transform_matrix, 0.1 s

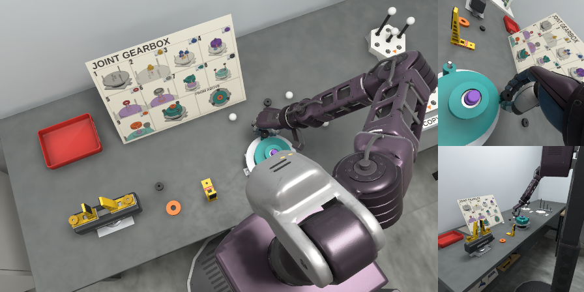R 361 -234 104, 0 0 -100, 74 68 0, 21, tips 11 21 104, 20 55 106, 4 53 105, -8 35 48, -18 35 43. Base. Camera 73 91 1207, 28 -16 -95, -52 -86 0
matrix: -0.676 0.737 -0.004 0.361 0.737 0.676 0.004 -0.234 0.006 0.000 -1.000 0.104; gripper: 0.021; thumb: 0.011 0.021 0.104; index: 0.020 0.055 0.106; middle: 0.004 0.053 0.105; ring: -0.008 0.035 0.048; little: -0.018 0.035 0.043
base: 0.000 0.000 0.000

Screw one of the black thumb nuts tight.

matrix: -0.842 0.540 0.003 0.359 0.540 0.842 -0.001 -0.234 -0.003 0.001 -1.000 0.103; gripper: 0.028; thumb: 0.012 0.017 0.104; index: 0.020 0.060 0.106; middle: 0.004 0.058 0.105; ring: -0.009 0.034 0.048
